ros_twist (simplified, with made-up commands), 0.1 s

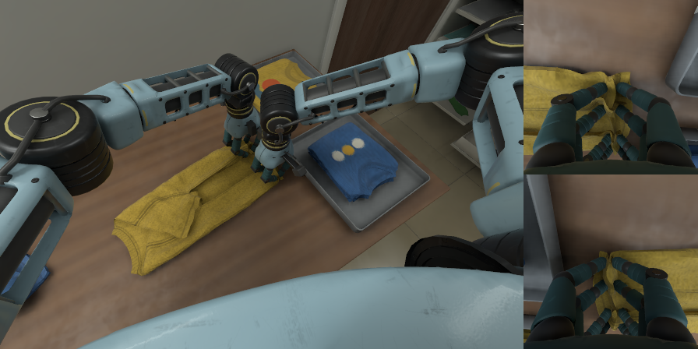R 411 -120 16, 3 1 -100, -42 91 -1, 4, tips 18 -11 129, 19 8 128, -19 10 129, -19 -10 129. L 503 -69 17, -3 -2 -100, 41 -91 0, 10, tips 19 15 130, 19 -12 129, -19 -13 130, -19 14 130. Base. Head -14 60. Camera 116 -17 541, 48 -12 -87, -25 -97 0

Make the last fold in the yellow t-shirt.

right_twist: {linear: {x: 0.000, y: 0.000, z: 0.000}, angular: {x: 0.00, y: 0.00, z: 0.00}}
right_gripper: {position: 0.000}
right_thumb: {thumb_x: 0.000, thumb_y: 0.000, thumb_z: 0.000}
right_index: {index_x: 0.000, index_y: 0.000, index_z: 0.000}
right_middle: {middle_x: 0.000, middle_y: 0.000, middle_z: 0.000}
right_ring: {ring_x: 0.000, ring_y: 0.000, ring_z: 0.000}
left_twist: {linear: {x: 0.001, y: 0.000, z: 0.004}, angular: {x: 0.00, y: 0.00, z: 0.00}}
left_gripper: {position: 0.000}
left_thumb: {thumb_x: 0.000, thumb_y: -0.061, thumb_z: -0.035}
left_index: {index_x: 0.000, index_y: 0.090, index_z: -0.058}
left_middle: {middle_x: 0.000, middle_y: 0.082, middle_z: -0.056}
left_ring: {ring_x: 0.000, ring_y: -0.088, ring_z: -0.059}
cmd_vel: {linear: {x: 0.000, y: 0.000}, angular: {z: 0.00}}
head: {pan: 0.00, tilt: 0.00}
